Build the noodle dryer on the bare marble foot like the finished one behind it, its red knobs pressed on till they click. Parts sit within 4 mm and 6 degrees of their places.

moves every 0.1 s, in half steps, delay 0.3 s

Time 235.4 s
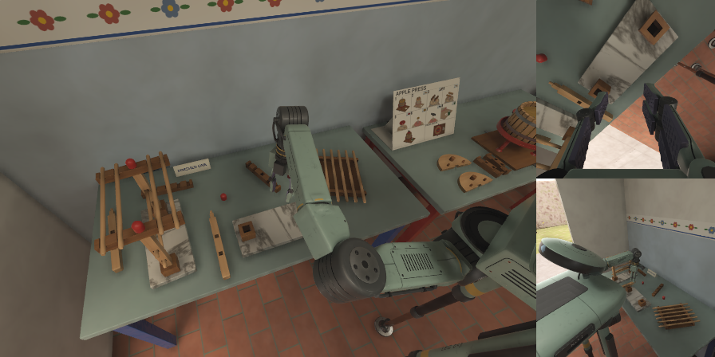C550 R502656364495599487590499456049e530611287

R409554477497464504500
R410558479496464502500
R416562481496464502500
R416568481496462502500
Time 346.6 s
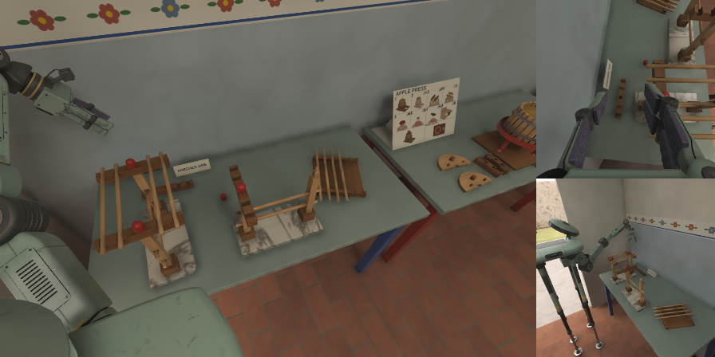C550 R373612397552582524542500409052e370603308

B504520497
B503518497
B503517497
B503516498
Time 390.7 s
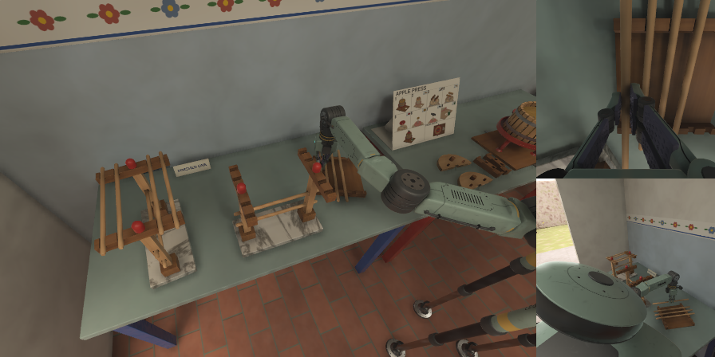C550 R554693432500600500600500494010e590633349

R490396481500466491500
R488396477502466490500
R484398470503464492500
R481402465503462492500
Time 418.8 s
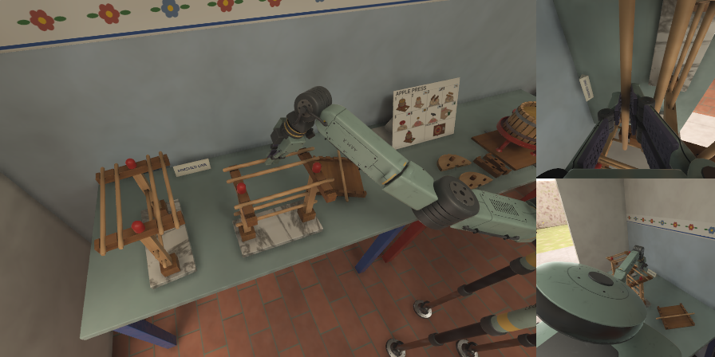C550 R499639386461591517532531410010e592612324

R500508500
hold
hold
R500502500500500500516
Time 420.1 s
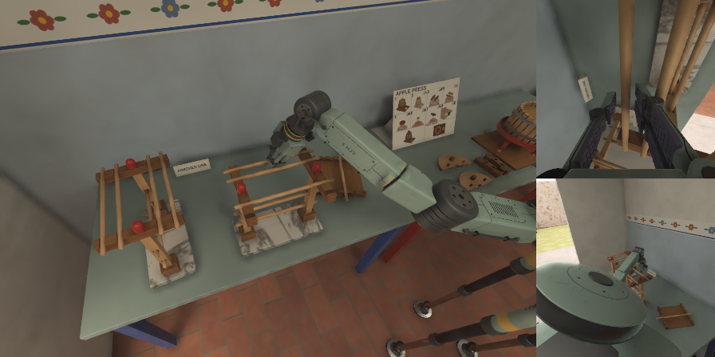C550 R499641386461591518532531410027e591613323

R538426516496478493500
R559436530495464487500
R579452542495454482500
R589472550497452481500
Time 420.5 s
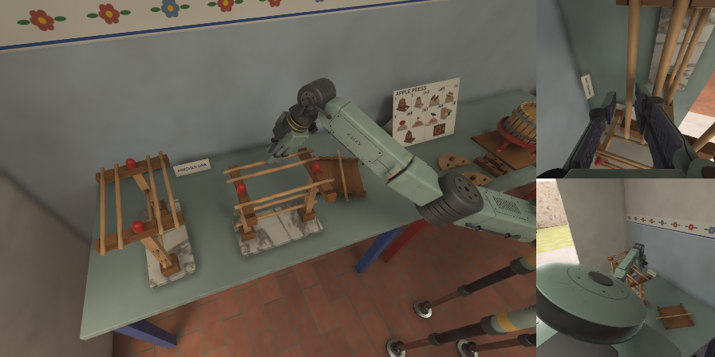C550 R503630387462591515537530412027e594605329

R590490552500454482500
R594506555500456482500
R593522553500460482500
R591534554502462483500
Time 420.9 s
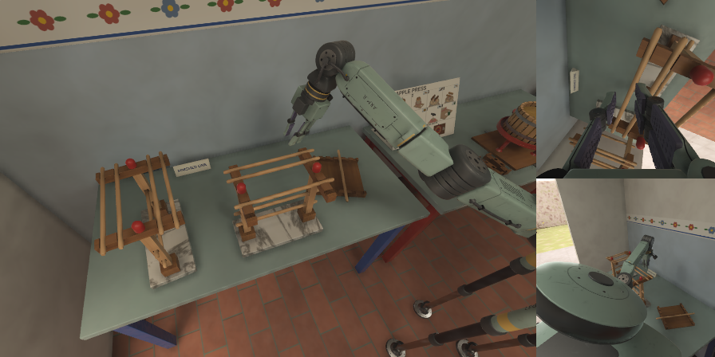C550 R520621396471596502567522429027e598598339

R589544553505462484500
R581556548506466486500
R580566546504466487500
R574572543504468487500
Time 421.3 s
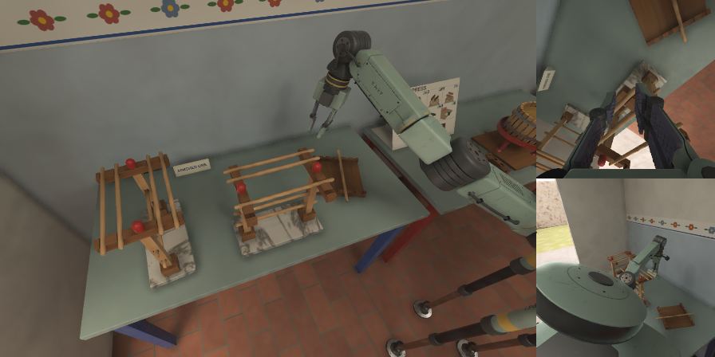C550 R540625407482598496587513452027e598599341

R567576542507472487500
R562584537508474489500
R558588533506476490500
R552592531505480493500
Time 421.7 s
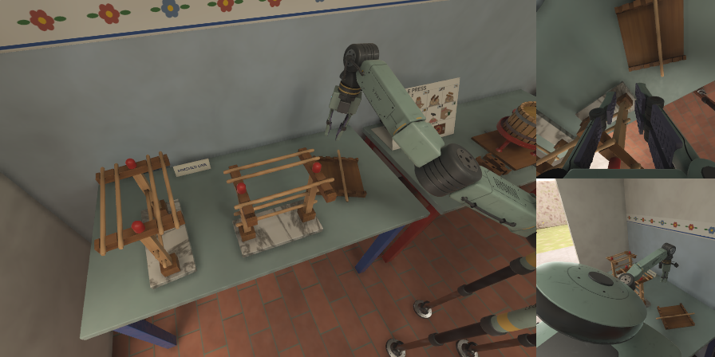C550 R557639417492600496597506475027e595605339

R549596529503486494500
R542596525503492496500
R539600523
R533600521502500499500
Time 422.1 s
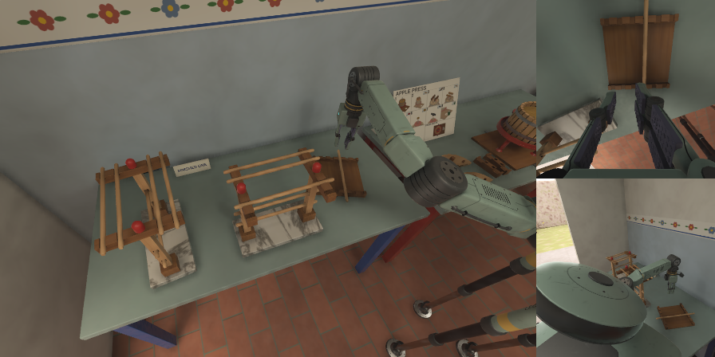C550 R569659424498600499600502491027e591614338

R530598518
R526592516
R523580513
R513546507
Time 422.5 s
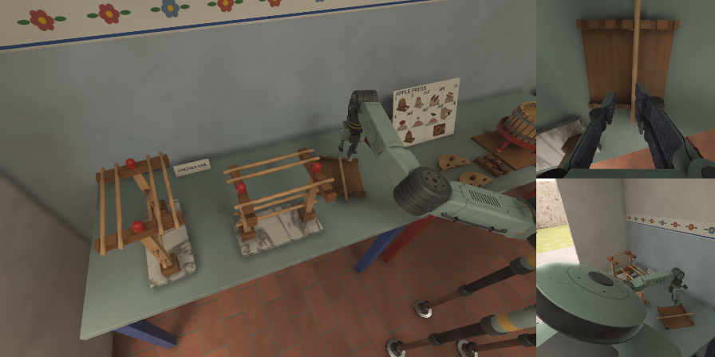C550 R577680428500600500600500493027e589624339

R505514502
hold
hold
hold
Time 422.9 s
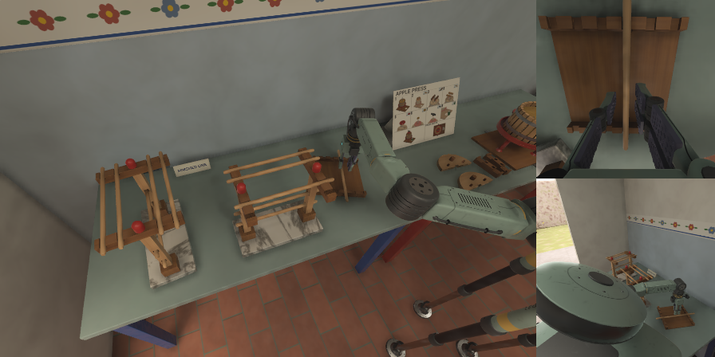C550 R581694431500600500600500493027e588629341

hold
R497498499
hold
hold
hold
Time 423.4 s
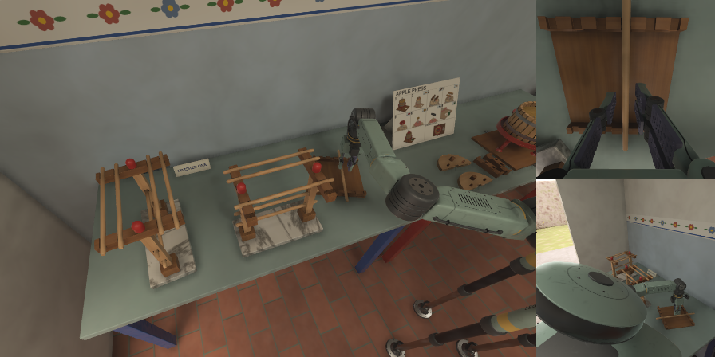C550 R581694430500600500600500493027e588629341

R500520500
R503540501
R503548501e496532502
R502544499
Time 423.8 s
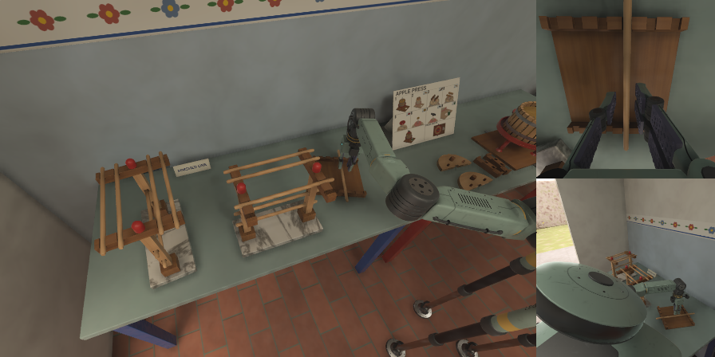C550 R581695430500600500600500493027e588630341

R500534500
R500524500
R500512500
hold
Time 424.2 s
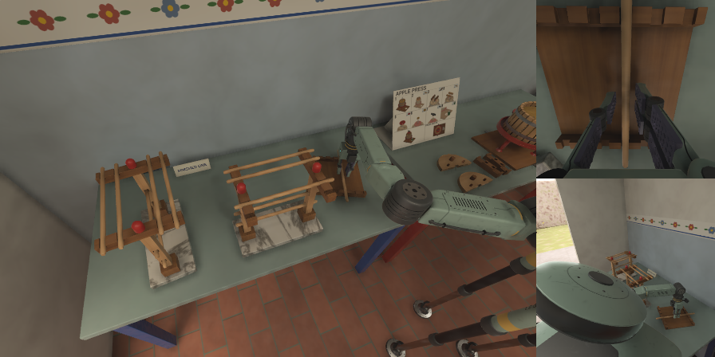C550 R581705430500600500600500493027e588635341

R500500500
R500500500500500500473
hold
hold
hold
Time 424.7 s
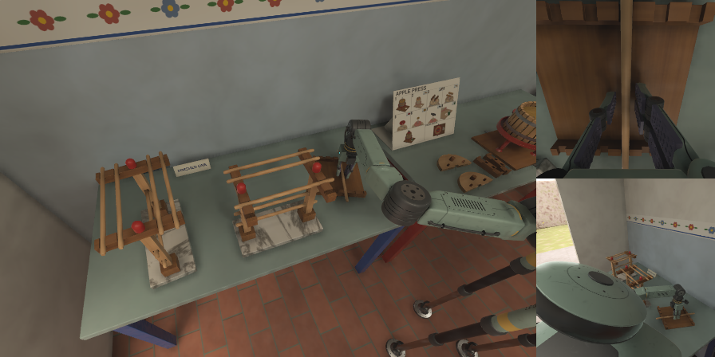C550 R581706431500600500600500493027e588636341

hold
hold
hold
hold
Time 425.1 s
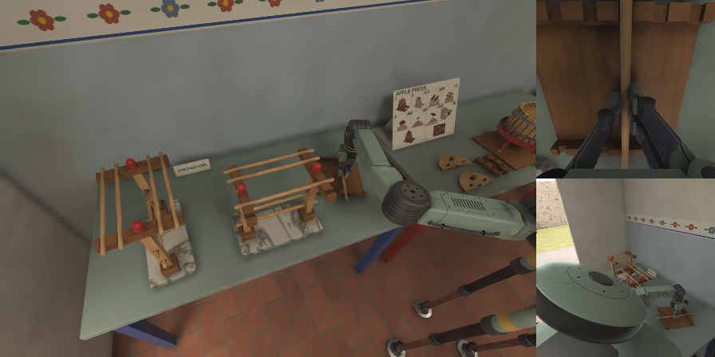C550 R581706431500600500600500493011e588636341

R500488500
R500466500
R500448500
R500440500
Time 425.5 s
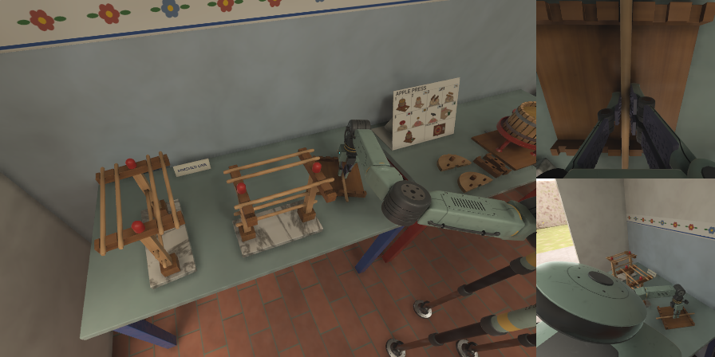C550 R581706430500600500600500493010e588636341

R500452500
R500478500
hold
hold
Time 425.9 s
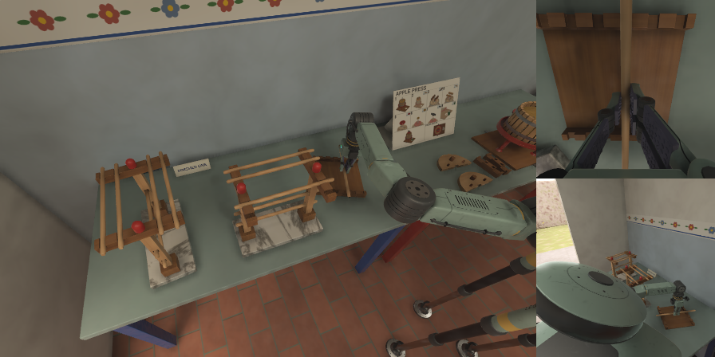C550 R581695430500600500600500493010e588630340

R500500500
hold
R499480498
R495446494
R492416489
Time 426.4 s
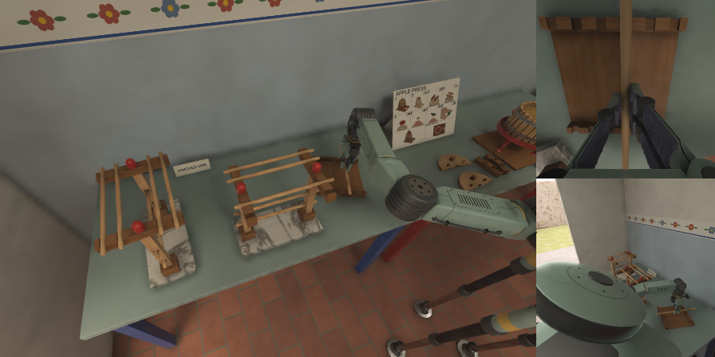C550 R581694430500600500600500493010e588630341

R490398485
R485396481
R482396478
R479402473500502500500
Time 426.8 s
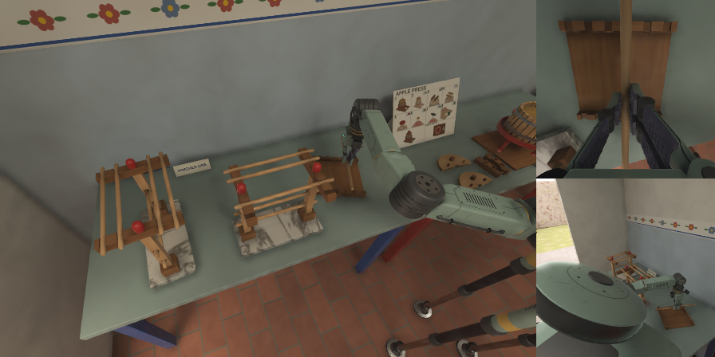C550 R580678428500600500600500493010e589622339

R476404467498504501500
R470406459499508503500
R465408455500512504500
R462414450500516504500
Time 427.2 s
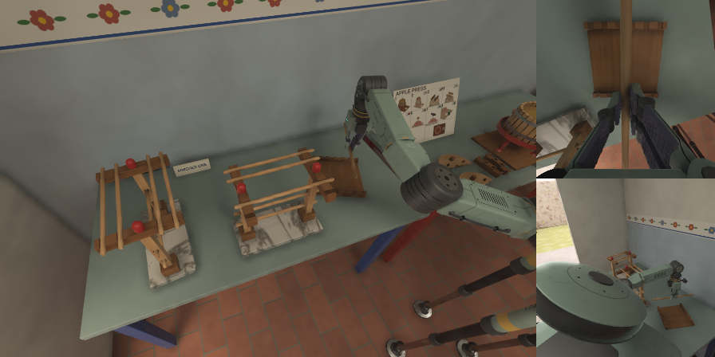C550 R575656423500600500600500492010e592612335

R459420447500520504500
R455422440501522506500
R451428437501522506500
R449434432501524506500
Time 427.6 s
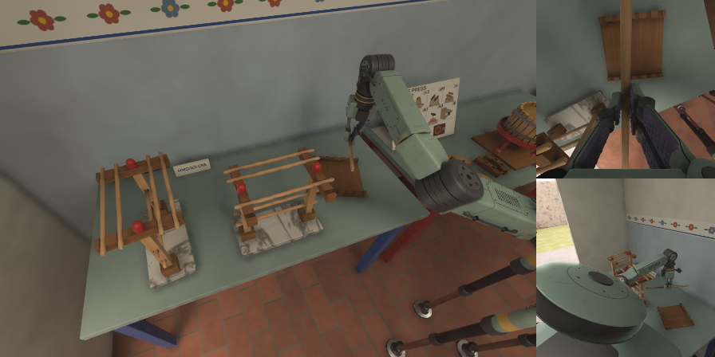C550 R567637412497600501598504480010e595604330

R449442432501524506500
R445448429501524506500
R443454426501524506500
R439458421502526508500
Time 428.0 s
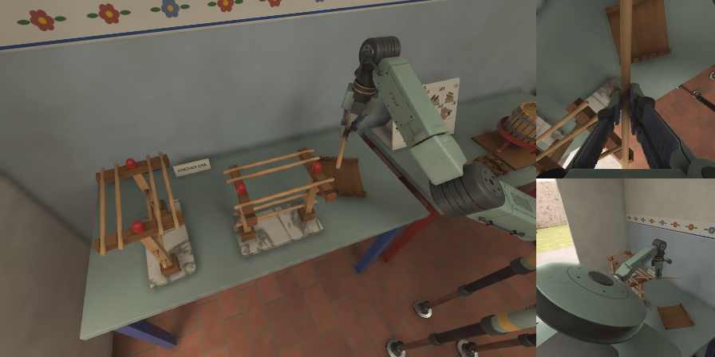C550 R556622398492600504593508463010e597599322

R440466421502526508500
R440476419504528507500
R436484416504530507500
R433494415504530507500
